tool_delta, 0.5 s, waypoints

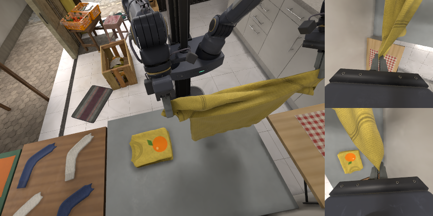R -36 398 225, 10 88 -46, 18 -47 -86, 3. L 416 397 321, 10 88 -46, -19 47 86, 2. Base. Camera 911, -12 85 52, 99 14 0

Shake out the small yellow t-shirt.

R499580569469500499497 L499421569531500501498
